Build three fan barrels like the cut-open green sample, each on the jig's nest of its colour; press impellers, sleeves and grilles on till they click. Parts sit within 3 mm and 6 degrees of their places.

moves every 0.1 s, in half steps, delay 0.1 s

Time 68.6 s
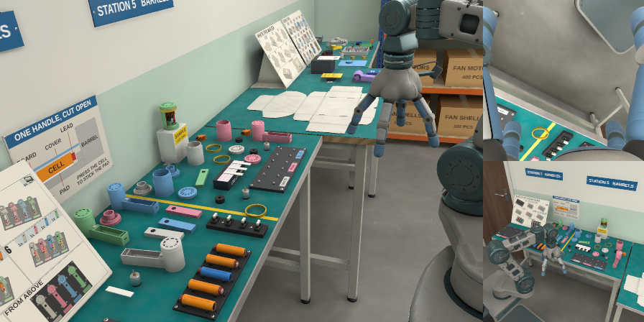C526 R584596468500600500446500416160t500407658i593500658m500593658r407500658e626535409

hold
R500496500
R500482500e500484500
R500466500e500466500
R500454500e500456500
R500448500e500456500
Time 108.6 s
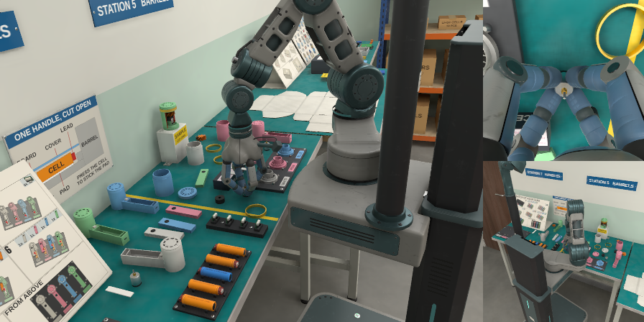C526 R495638488500600500409500459013t500484655i517500655m500517656r484500656e540517499

R547452552
R559462568
R559476574
R547492560
R534502540
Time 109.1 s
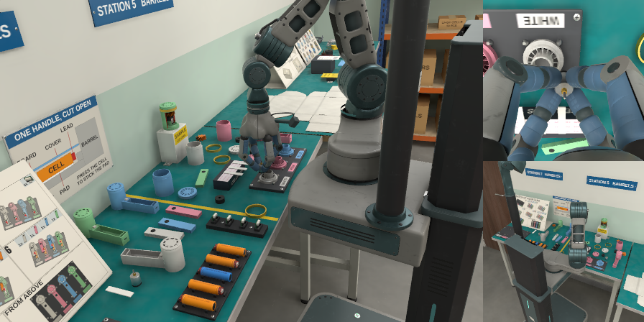C526 R508628503499600500409499459013t500484655i517500655m500517656r484500656e558512505

R517504519
R507502507
hold
hold
R499510499
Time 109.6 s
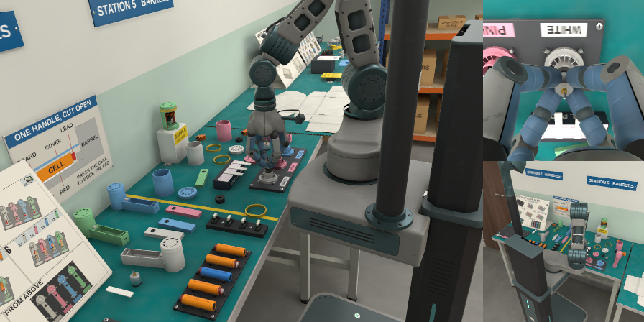C526 R512628507500600500409500459013t500484655i517500655m500517656r484500656e562511506

R499518499
R500522500
R500518500
R500514500
R499512501
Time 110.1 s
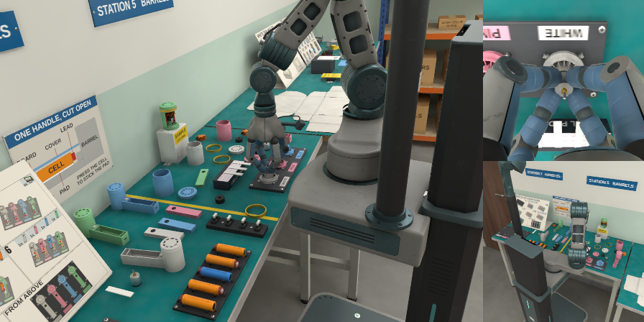C526 R512633507500600500409500458013t500484655i517500655m500517656r484500656e558512506

hold
hold
Rt500514493i475500484r525500484
hold
Rt500511495i481500489m500481489r520500489
Rt500504498i493500497m500493497r507500497
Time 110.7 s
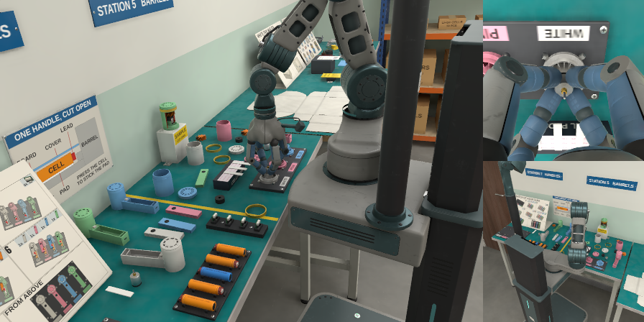C526 R512634507500600500409500459013t500484656i517500655m500517656r484500656e557513506

R500500500t500499500i501500500m500501500r499500500
Rt500497500i503500500m500503500r497500500
R500500500t500495500i505500500m500505500r495500500
Rt500492500i508500500m500508500r492500500
R499496499t500493501i507500501m500507501r492500501
R496476496r495500501
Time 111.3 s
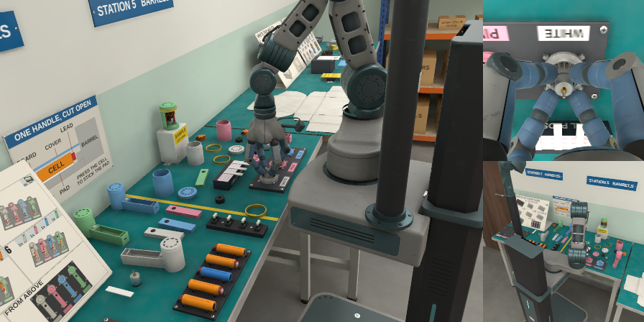C526 R512634507500600500409500459028t500477656i523500656m500524656r477500656e557513506

R492454488500502500500m500500501r499500501
R476440468500504500500t500504499i494500498m500493498r507500498
R459436446500504500500t500499500i501500500m500499500r499500500
R444444429500506500500t500505498i492500497m500491496r508500496e488502487
R440454422500506500500t500498501i502500501m500504501r497500501
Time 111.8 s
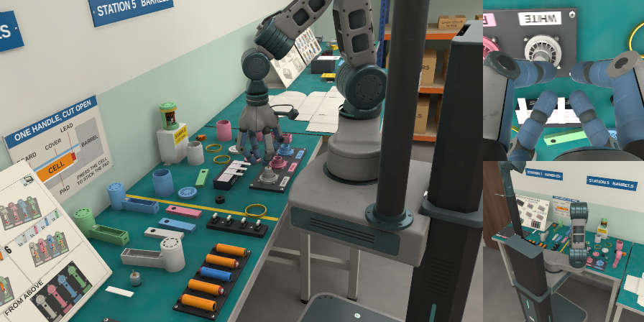C526 R507622501500600500408500461027t500476656i524500656m500522656r477500656e562511505

R439464418499506499500i502500501
R433470418499506499500i504500502
R435476416500506500500m500503501
R436480415500506500500i501500501
R436486415500506500500
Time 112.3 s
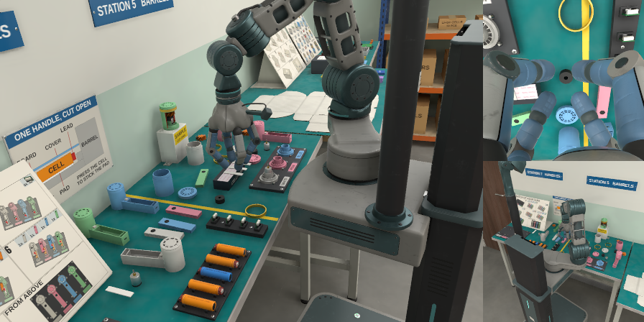C526 R489612478500600500406500467032t500474657i525500657m500526657r475500657e549512501

R433490415499506501500
R433494415499504501500
R435498413499504501500
R435504413499506501500e429532451
R435508413500506503500e432538446
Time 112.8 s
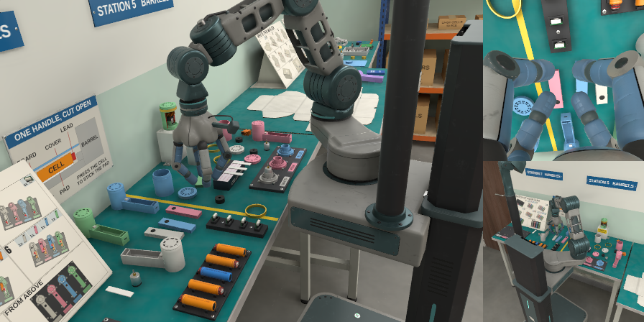C526 R471610455501600500404501472033t500474657i526500657m500526657r475500657e530517491

R436512415500506503500
R436516415499506501500
R438522414499506501500
R439526415499506501500
R440532416500506503500
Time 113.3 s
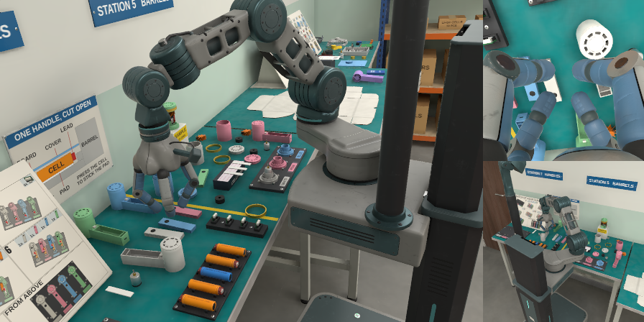C526 R454614432501600500403501477033t500474657i526500657m500526657r475500657e510527476

R442538418500506503500
R446542422499506501500
R452544430499504501500
R464540449499504501500e461546457
R476530465
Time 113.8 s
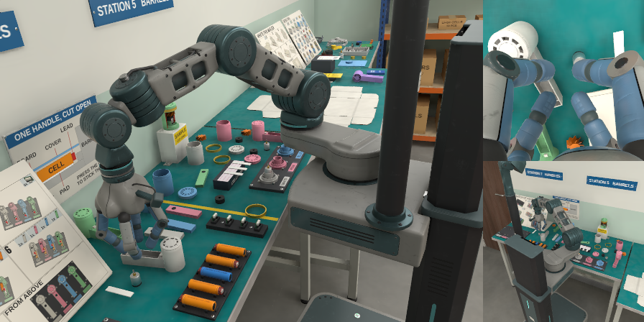C526 R440625412501600500402501482033t500474657i526500657m500526657r475500657e493539459

R489516485
R496506496
hold
hold
hold
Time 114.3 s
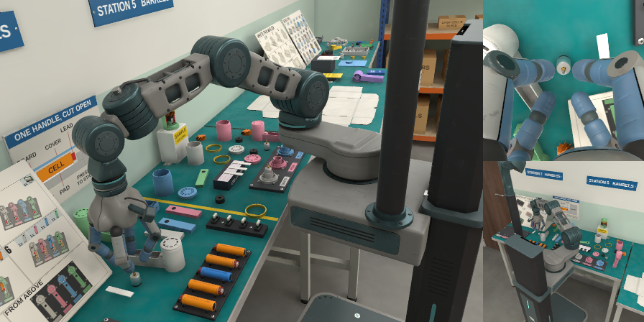C526 R438628409500600500401500483033t500474657i526500657m500526657r475500657e490544455

R500518500
R500536500
R500546500
R500542500
R500534500
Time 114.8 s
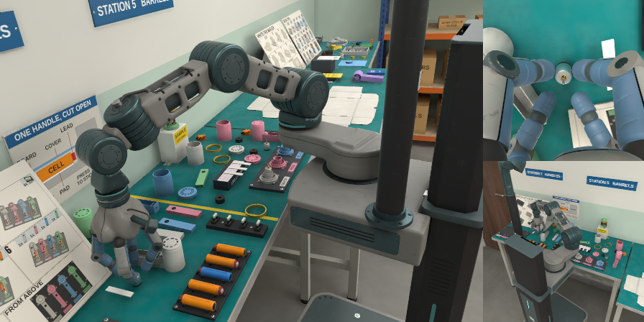C526 R438634409500600500401500483033t500474657i526500657m500526657r475500657e489546454

R500524500t500505500i494500500m500495500r505500500
R501514501t500502499i497500499m500498499r502500499
R501506501t500508497i488500495m500488495r512500495
Rt500504500i495500500m500496500r504500500
Rt500502501i498500501m500498501r501500501
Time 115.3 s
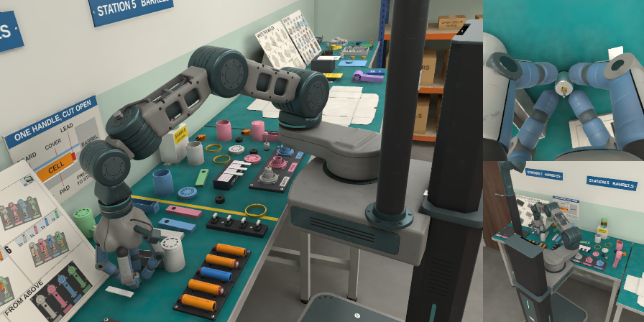C526 R438640409500600500401500483021t500480656i519500655m500520655r481500655e488548454

Rt500501502i505500502m500506503r494500503
Rt500503501
Rt500506497i489500495m500490496r510500496
Rt500513492i476500488m500477488r523500488
Rt500517489i469500482m500469482r530500482
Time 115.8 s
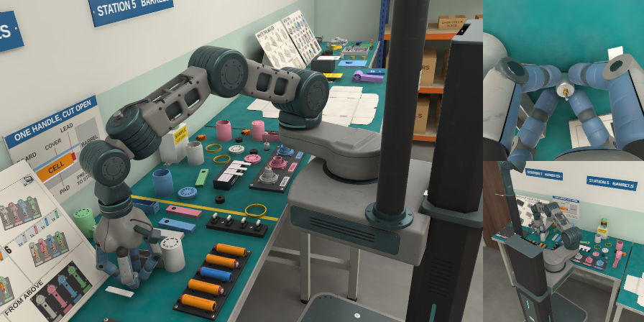C526 R438640409500600500401500483016t500484656i518500656m500519656r482500656e488548454

Rt500515491i474500485m500473484r525500485
hold
Rt500514492
hold
hold
R501472501
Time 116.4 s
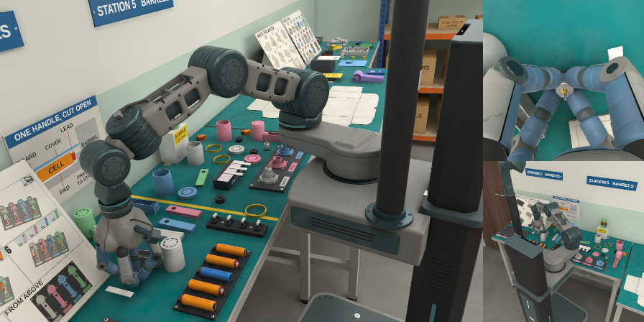C526 R438640409500600500401500483013t500485655i516500656m500518656r483500655e488548454

R505442509
R520420531500496500500
R534418553500494500500
R548428573500494500500e559446565
R554442583501496499500
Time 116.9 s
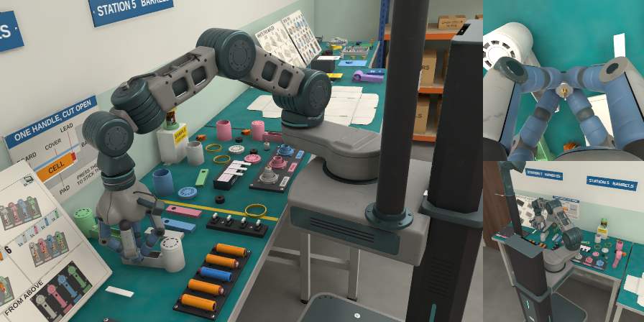C526 R441627413500600500402500481013t500485655i516500656m500518656r483500655e494539460

R559458592501496499500
R562468595501494499500
R566478597501494499500t500514493i474499484r524499486
R566484597501494499500
R566490597500494497500
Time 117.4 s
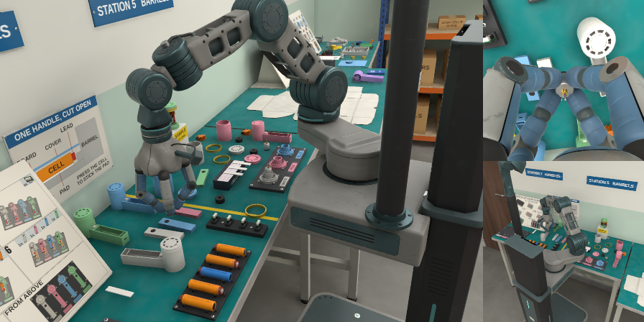C526 R456615435499600500403499476013t500485655i516500656m500518656r483500655e513526478

R566492599500494497500i474499484r525499485
R566496599501494499500
R566500597501494499500i474499484r525499485e577478546
R565504595i474499484r524499485e576482542
R566506597500496497500t500513492i474499484r524499485e573482539
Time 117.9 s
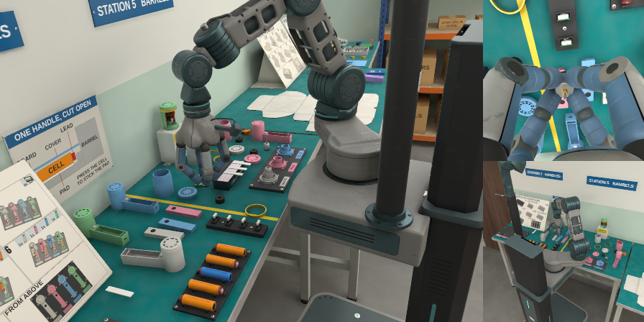C526 R473613461499600500404499471013t500485655i516500656m500518656r483500655e533517493

R566508597501494499500i474499483r524499485
R566512597501494499500i474498483r525498485
R565514595501494499500t500513493i474498484r525498485
R565516595i474498484r525498485
R565518595501496499500i474498484r525498485
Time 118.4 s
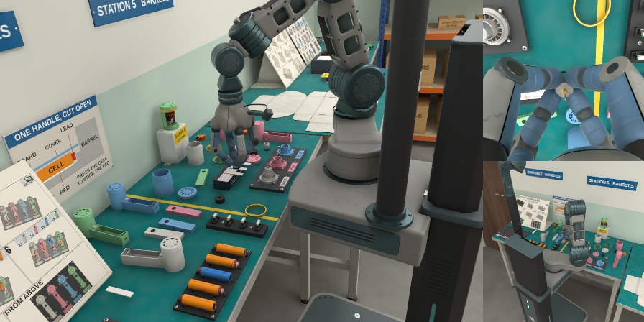C526 R492616489499600500406499466013t500485655i516500656m500518656r484500655e552512502

R565520595501494499500i474498483r525498485
R564522594500494500500i474498483r525498485
R562526592500494500500i474498483r525498485
R561530588501494499500i474498483r525498485
R556532582501496499500i474498483r525498485
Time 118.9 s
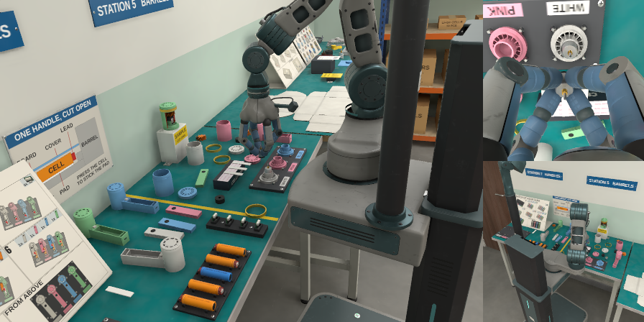C526 R510621514499600499408499461013t500485655i516500656m500518656r484500655e565511507

R542530564i474498483r525498485
R529526544500498500500i474498483r525498485
R515514522i474498483r525498485
R505504506i474498483r525498485
Ri473498483r525498485
